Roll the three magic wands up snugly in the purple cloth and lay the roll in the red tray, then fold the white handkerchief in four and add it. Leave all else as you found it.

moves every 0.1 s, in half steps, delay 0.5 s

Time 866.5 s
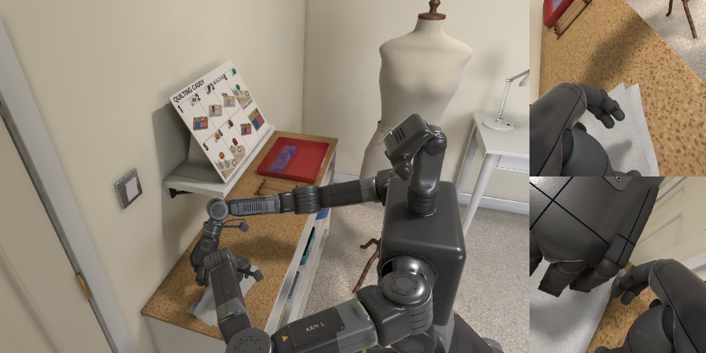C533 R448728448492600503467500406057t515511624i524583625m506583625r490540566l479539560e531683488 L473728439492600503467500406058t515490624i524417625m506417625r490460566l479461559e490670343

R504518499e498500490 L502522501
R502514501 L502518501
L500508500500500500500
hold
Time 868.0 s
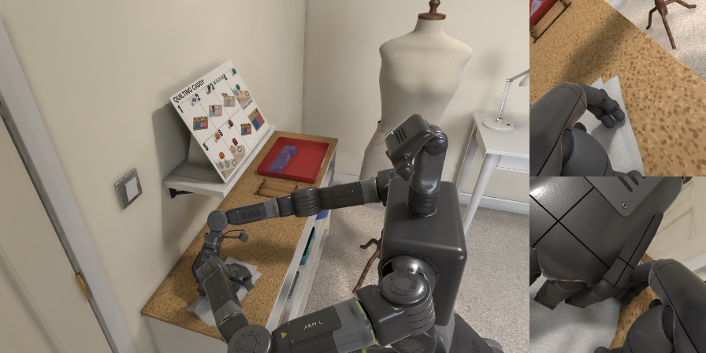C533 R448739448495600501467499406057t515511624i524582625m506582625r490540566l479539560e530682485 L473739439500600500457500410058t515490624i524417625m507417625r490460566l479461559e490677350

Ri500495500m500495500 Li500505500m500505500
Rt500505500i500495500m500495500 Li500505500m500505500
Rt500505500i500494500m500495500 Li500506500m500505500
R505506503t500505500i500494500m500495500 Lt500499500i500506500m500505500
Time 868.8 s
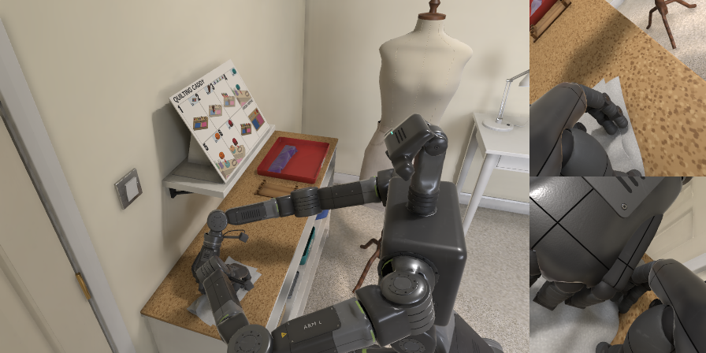C533 R448739447495600501467499406043t515516625i524577626m506570626r490540566l479539560e530682485 L473739440500600500457500410047t515489624i524428626m507427625r490460566l479461559e490677350

Rt500507499i500491499m500494499 Li500505500m500505500
Rt500507500i499497499m500494500 Li500505500m500505500
Rt500506500m500495500 Li500505500m500505500
Rt500505500m500495500 Li500506500m500505500
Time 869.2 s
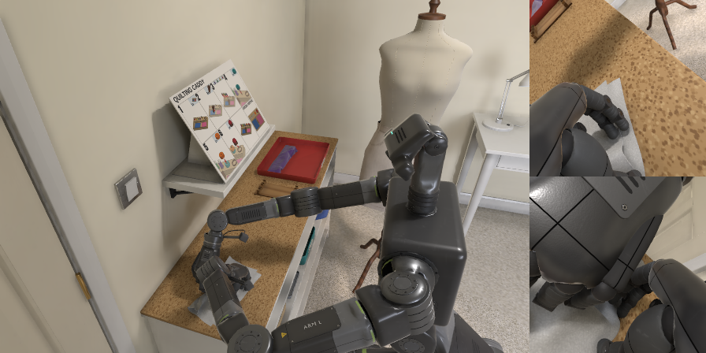C533 R448739447495600501467499406032t515521625i524572626m506563626r490540566l479539560e530682485 L473739440500600501457501410041t515489624i524433626m507434625r490460566l479461559e490677350

Rt500507500m500494500 Li500507499m500505500
Rt500507500m500494500 Li500504499m500505500
Rt500507500m500494500 Li500501499m500505500
Rt501508498i500496499m500497498 Lm500505500
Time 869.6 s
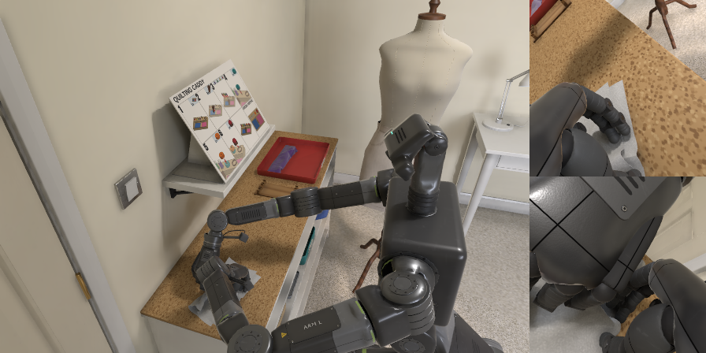C533 R448739447495600501467499406020t515527625i524567626m506556625r490540566l479539560e530682485 L473739440500600500457500410035t515489624i524438626m507440625r490460566l479461559e490677350

Rt501513496i500493499m499495497r500500498l500500498 Lm500505500
Rt501517495i500491499m499493496r500500497l501500497 Lt500495500m500503500
Lt500490499i499503499m499501499
Rr500500497l501501497 Lt500485499i499505499m499502498r500500497l500500498
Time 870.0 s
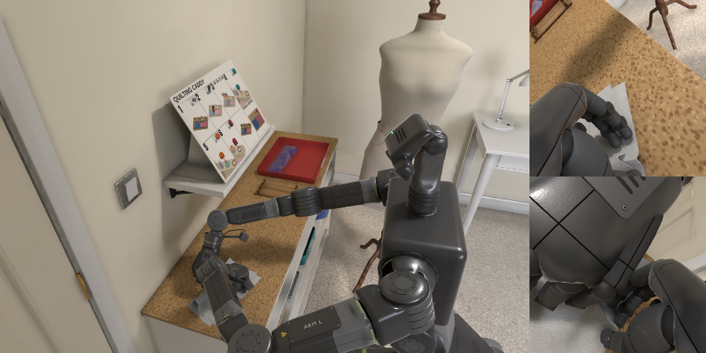C533 R448739448495600501467500406014t515530625i523567625m506550626r490540566l479539560e530682485 L473739440500600501457501410029t515489624i524444626m507446625r490460566l479461559e490677350

Rm499492496r500500497 Lt501483498i499507498m499504498
Rt501514496l500500498 Lr500500497l501500497
Rr500500497l500500498 Lt501488498i499504499m500504499r500500497
Rl500500498 Lt501492499i499503500r500500497l501499498
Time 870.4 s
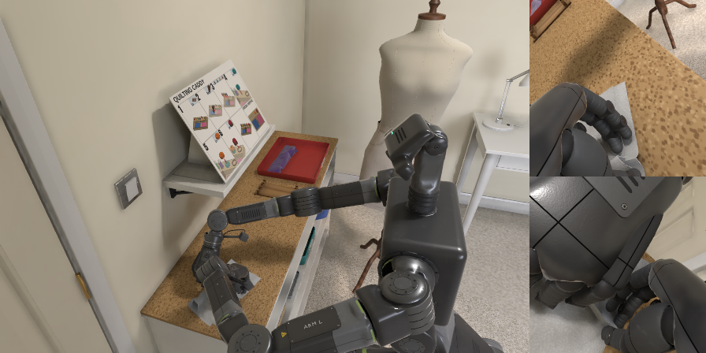C533 R448739448495600502467500406007t515534625i523561625m506549626r490540564l479539558e530682485 L473739440500600500457500410025t515488624i524443625m507452625r490460566l479461559e490677350

Ri499498499r500501497l500501498 Lt501493499i499503500m500503500r500500497l500500498
R504504501m499491496l500501498 L504500501t501493499i500503500r500500497l500500498
R504492501500500502500 L504490501503496503500t501492499i500504500l500500498
R504480501501500506500r499501499l500501499e506496532 L504476499504492509500t501492499i500504500r500499497l500499498
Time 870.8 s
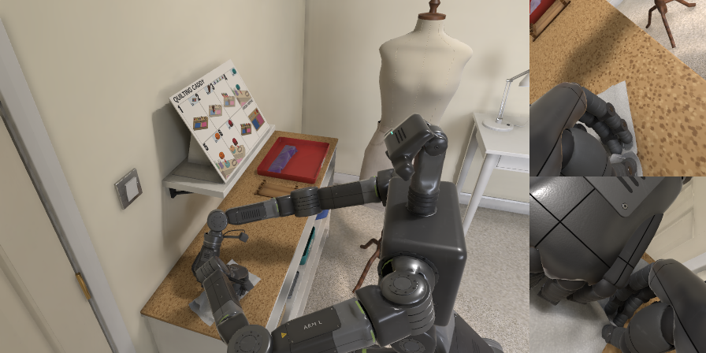C533 R448739448495600502467500406004t515535625i523559625m506549626r490540561l479540555e530682485 L473739439500600500457500410008t515475623i523449623m505455623r490460563l479460557e490677350

R506468500502500508500l500501499e508492541 L504464499505490513500t500493499l500499498e501474473
R506462500502500510500t499512496r500501499 L506460499506490515500t500493498i499504498l500499498e499470473
R506462500502500510500r500501499 L506462499505490513500t500492498r499499499
R505468503502502508500 L504468499505490511500l500499499
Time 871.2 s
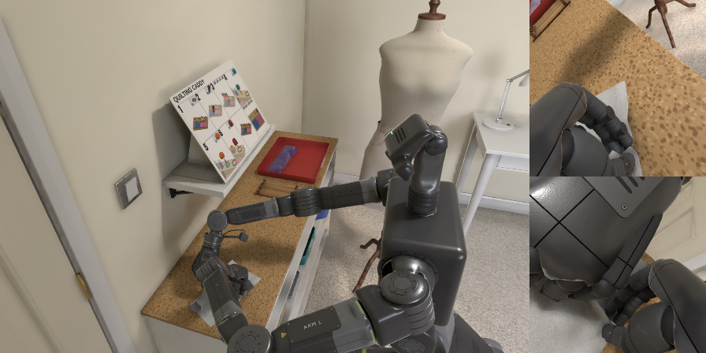C533 R448739448495600502467500406003t516535625i523558624m507549626r490541558l479541552e530682485 L473739439500600500457500410001t515471623i522453623m506457623r490460560l479460554e490677350

R503480503r500501499 L502480501r500498499
R502490501500500502500
L502498501500500500500
hold
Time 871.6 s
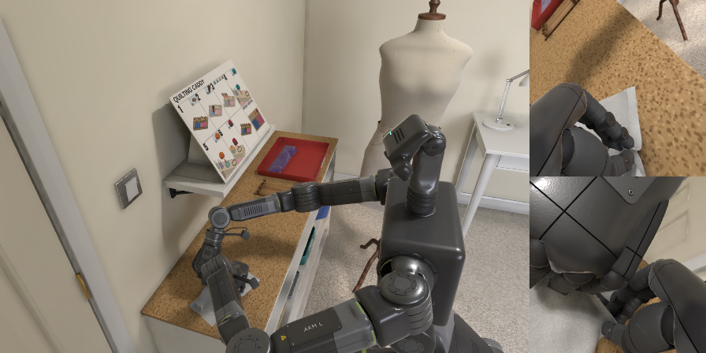C533 R448734448490599503467500406000t517538624i523557624m507549626r490542557l478542551e532681492 L473734439492600503463500407000t516468623i523455624m506456624r490459557l478459552e490673345

R502498501
hold
R504494501501500504500 L506494499501500504500
R508486500504500509500 L512486497505500511500
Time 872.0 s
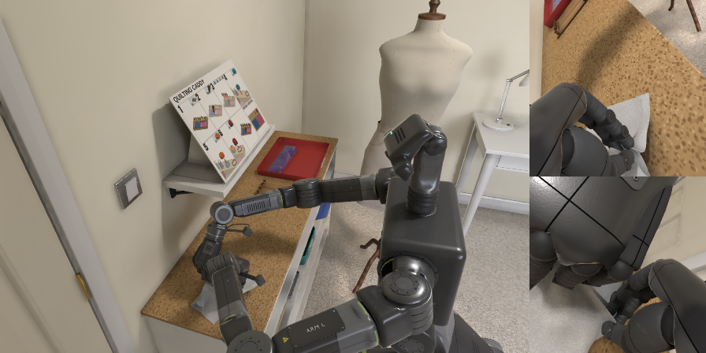C533 R448730448487599504467500406000t517538624i523558624m507549626r490543556l478542551e533680495 L473730439487599504467500406000t516468623i523455624m506456624r490458556l478458551e490671342

R516476498507500519500 L517476496507500521500
R523468492509500529500 L523468494510500531500
R529462493512500532500 L529458493511500534500
R533456492513500534500 L537450493513500536500
R540448494510500531500 L544444495511500528500
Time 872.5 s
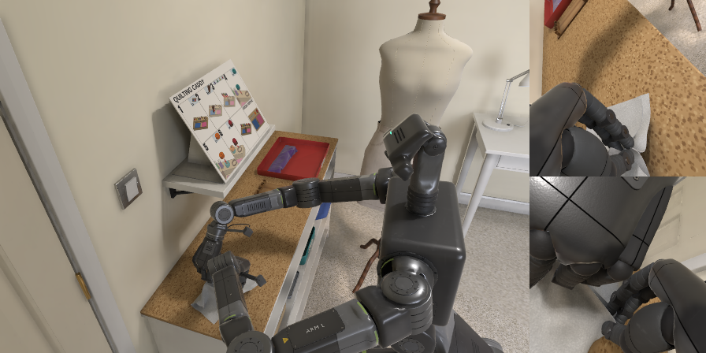C533 R449729448484599506467500406000t517538624i523558624m507549626r490543556l478542551e533681497 L473729439484599506467500406000t516468623i523455624m506456625r490457556l478458551e491670340

R548442496505500521500 L553440497507500521500
R555438505503498514500e524476547 L558438508503498512500
R557438514 L561440520501498506500
R555444531503496503500 L557444539500494502500
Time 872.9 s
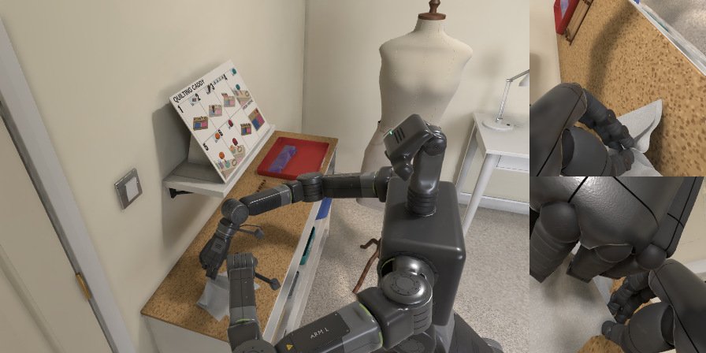C533 R452723447467594512467501406000t517538624i523558624m507549626r490543556l478542551e537681505 L477722438466593512467500406000t516468623i523455624m506455625r490457556l478458551e492667335

R551448547500492500500 L552450557500492500500e473478573
R547452562500488498500 L547454573500488498500
R543452572499486496500 L542456576500488498500
R537460565499488494500 L538462571500490498500
